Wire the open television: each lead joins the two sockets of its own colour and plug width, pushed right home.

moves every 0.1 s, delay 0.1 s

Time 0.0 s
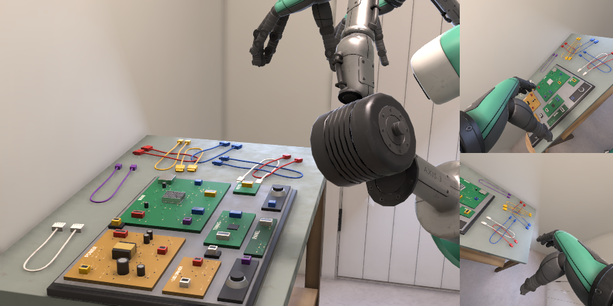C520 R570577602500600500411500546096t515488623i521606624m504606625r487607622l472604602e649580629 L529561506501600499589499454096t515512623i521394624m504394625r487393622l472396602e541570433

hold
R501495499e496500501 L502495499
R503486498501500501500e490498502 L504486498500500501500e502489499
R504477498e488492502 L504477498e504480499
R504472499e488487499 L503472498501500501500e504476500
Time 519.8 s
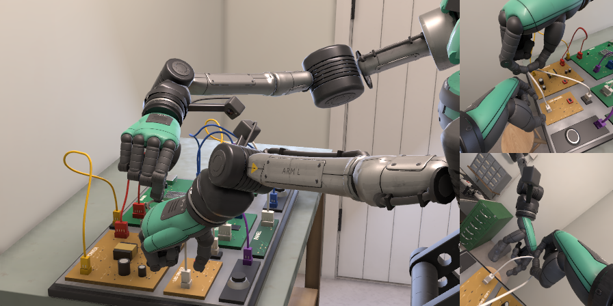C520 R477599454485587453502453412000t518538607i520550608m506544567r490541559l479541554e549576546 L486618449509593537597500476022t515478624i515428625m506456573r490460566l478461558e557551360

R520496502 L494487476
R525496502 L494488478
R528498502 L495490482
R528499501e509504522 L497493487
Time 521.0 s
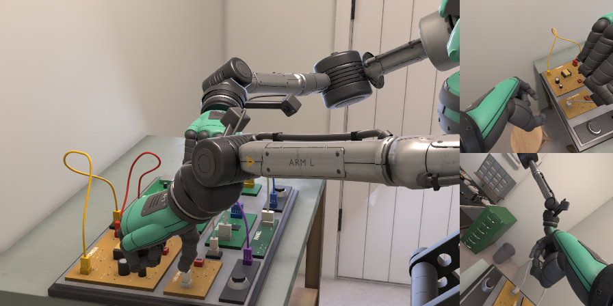C520 R498598455485587453502453412000t518538607i520550608m506544565r490542558l479541553e556580561 L482612437509593537597500476021t515478624i515428625m506457574r490460566l479461559e564547358

L500499500
R501500500500500501500t500501498i500501497m500500502r500500501l501499501
Rt499490500i498515499m500500504l501499504
R501499500500500500500t499482500i497524500m500499509r500499505l501498506
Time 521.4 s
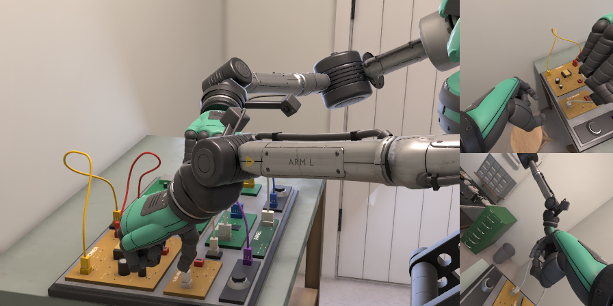C520 R498598455485587453502453412000t517538606i519551607m507544565r490543558l479541552e556581561 L482612437509593537597500476021t515478624i515428625m506457574r490460566l479461559e563547358

Rt499482500i497522501r500499504l500499505
R500500501t500488500m500500506l500499504
Rr499500502
Rt500498500r499500502
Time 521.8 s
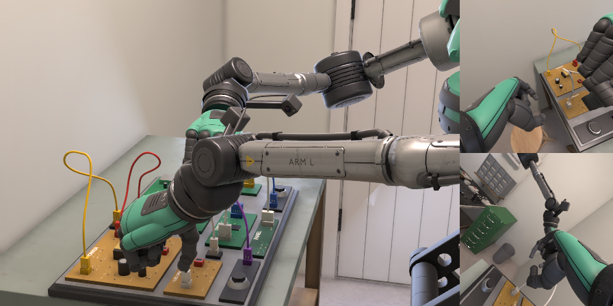C520 R498598455485587453502453412025t516519606i516575608m507543573r490541562l479539558e556581561 L482611437509593537597500476021t515478624i515428625m506457574r490460566l479461559e563547358

Rl500500501
Rr500500502
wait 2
Rr500499501
hold
R500499500
R501496502
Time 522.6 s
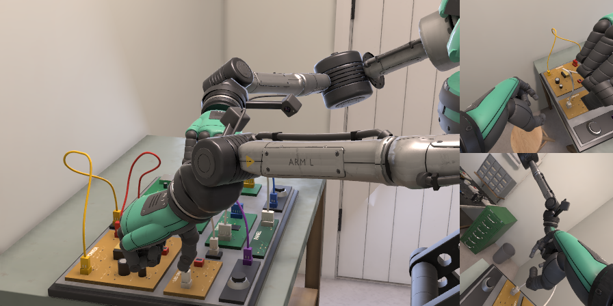C520 R498598455485587453502453412026t516518606i516575608m507544574r490541566l478539560e556581561 L482612437509593537597500476021t515478624i515428625m506457574r490460566l479461559e563547358

R501493504
R502488507
R503483510
R503481511
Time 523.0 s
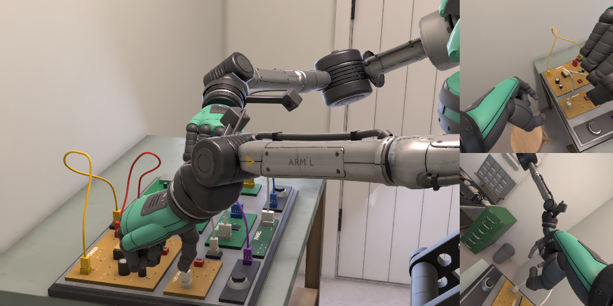C520 R499594457485587453502453412026t516518606i516575608m507544574r490540566l478539560e557579564 L482612437509593537597500476021t515478624i515428625m506457574r490460566l479461559e563547358

R503482511
R503486508
R502491505
R501495502
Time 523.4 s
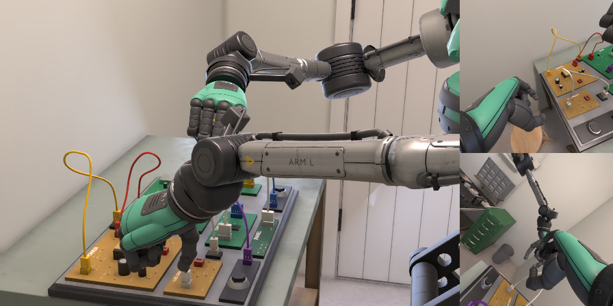C520 R500588462485587453502453412026t516518606i516575608m507544574r490540566l478539560e557577567 L482611437509593537597500476021t515478624i515428625m506457574r490460566l479461559e563547358

hold
hold
hold
R502499507t501505500i501494500 L500500501t500504500i500496500
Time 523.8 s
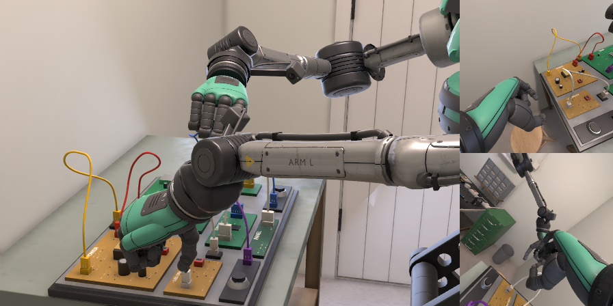C520 R500587462485587453502453412026t516518606i516575608m507544574r490540566l478539560e557577567 L482612437509593537597500476021t515478624i515428625m506457574r490460566l479461559e563547358

R503498516501499500500t501511500i501489500 L499499502
R506497528503498499500t501511500i501488500e509493518 L498499505
R508495539504498498500i501493500e513491525 L497498507
R510493550505498499500t500504500i500495500e518491529 L497499508500499500500
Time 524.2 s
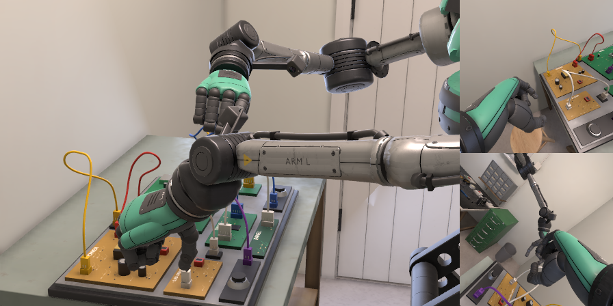C520 R502586473487589456503456410010t517529607i518564608m507544574r490540566l478539560e561574574 L481611438509593537597500476026t515482624i515424625m506457574r490460566l479461559e562548358

R512494556506497498500t500504500i500497500e521492530 L496499509
R513493559506497498500t500495499i501497499e523490529 L496498509
R513493560506497498500t500497500i500499500e524489528 L496498509500499500500
R513493560507497498500t500502500 L495498509
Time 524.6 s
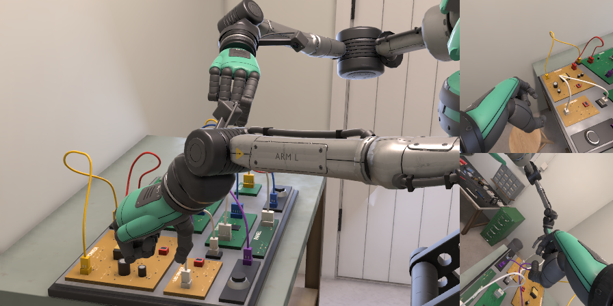C520 R507583498490592463506464407009t517528606i518561607m507544574r490540566l478539560e571571587 L479611442508593537597500477026t515482624i515424625m506457574r490460566l479461559e559549359

R513494560507497498500t500502500i500498500 L495499509
R512499558507497497500i500499500 L495498509500499500500
R512506557506497497500t500500499 L496498509
R512515554506496498500t500503499i500498499m500500499r500500499l500500499e523493515 L496498509
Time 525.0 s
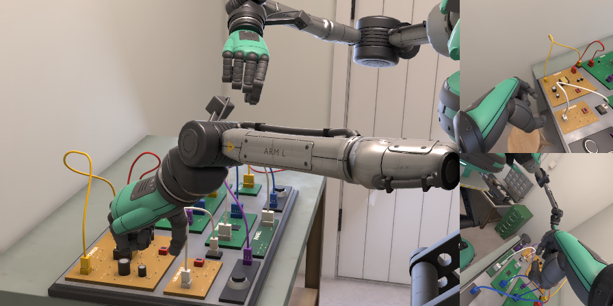C520 R513583523493596472509472404006t517531606i518560608m507544574r490540566l478539560e581567596 L477610446508593537598500478026t515482624i515424625m506457574r490460566l479461559e555551361

R511524552507496498500t500502500i500501500m499500500r500500501l501500500 L495498509500499500500
R510531550507497498500t500501500i500499499r500500501 L495498509e490499505
R510536549507497498500t500501501i500501501m500500501r500500501 L496499509e491499505
R511537548507497499500 L495498509500499501500
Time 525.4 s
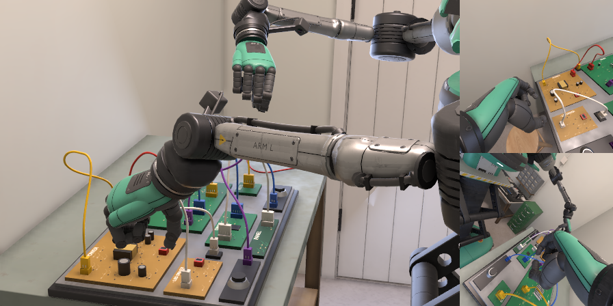C520 R517595545496598480513481403004t517533606i518560607m506544574r490540566l479539560e591566600 L475609450508593537598500479026t515482624i515424625m506457574r490460566l479461559e551552363

R511538547507497499500 L496500509
R511537547507497499500 L496498509
R511537548507497498500 L496498509500499500500
R510537548507497499500 L495498510
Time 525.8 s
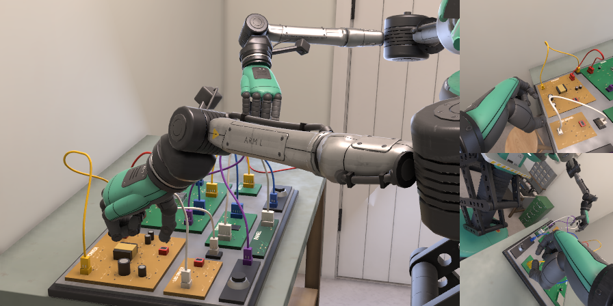C520 R522611566498599489517490402003t517533607i518560608m506544574r490540566l479539560e597567602 L473609454507593537598500480026t515482624i515424625m506457574r490460566l479461559e548553365

R510536546506497499500 L495499509
R510532541506498499500e503500501 L496499508500499500500
R508528535505498499500e501499500 L497498506
R505519526504498500500 L498498505
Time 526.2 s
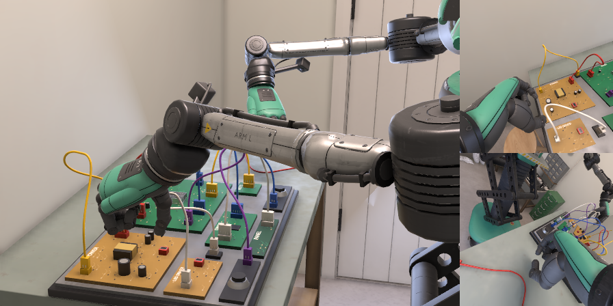C520 R526626584500600497520497402003t517533607i518560608m506544574r490540566l479539560e598568602 L471609457507593537598500481026t515482624i515424625m506457574r490460566l479461559e545554367

R504512516503499500500 L499499503
R502506507
hold
hold
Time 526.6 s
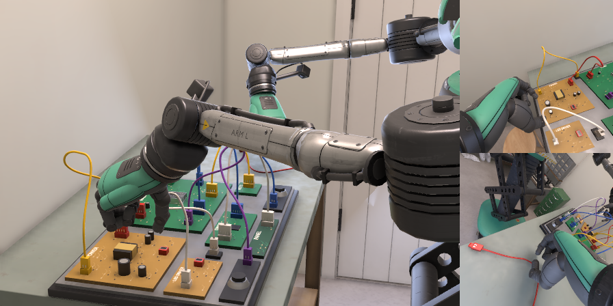C520 R526629589500600499521499402003t517533607i518560608m506544574r490540566l479539560e598568602 L471609458507593537598500481026t515482624i515424625m506457574r490460566l479461559e544554368

L500500500
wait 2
L497497501t500495500i500505500
L493493503t500489500i500510500
L488489506t500498500i500503500
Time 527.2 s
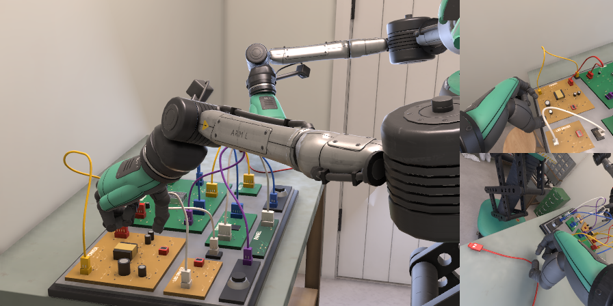C520 R526629589500600499521500402003t517533607i518560608m506544574r490540566l479539560e598568602 L470608458507593537598500481023t515480624i515427625m506457574r490460566l479461559e543554369

L486487510t501492499i501508499m500500499r500500498l500500499
L488490515t500501500i500501500m500499500r500500499l500500501
L494496520t500498500i499503500
L503504521t500498501i499502501m500500501r500500501l500500501
